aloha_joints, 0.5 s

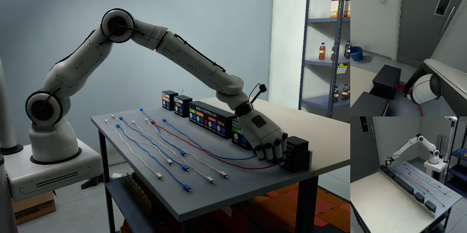R joints 35 40 87 -63 38 110, 635 -500 47, 37 -6 -93, -27 -96 -5, 0, tips 19 56 176, 23 77 179, 9 64 89, -14 61 80, -31 59 73. Torso joints 527. Base. Camera -206 -1062 492, 57 77 -28, 79 -61 -4
[0.613, 0.696, 1.524, -1.102, 0.668, 1.915, 0.00, 0.019, 0.056, 0.176, 0.023, 0.077, 0.179, 0.009, 0.064, 0.089, -0.014, 0.061, 0.080, -0.031, 0.059, 0.073, 0.527, 0.000, 0.000, 0.000]

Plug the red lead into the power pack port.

[0.612, 0.687, 1.535, -1.115, 0.654, 1.929, 0.07, 0.022, 0.044, 0.177, 0.022, 0.088, 0.178, 0.009, 0.062, 0.101, -0.014, 0.059, 0.091, -0.030, 0.055, 0.084, 0.528, 0.000, 0.000, 0.001]
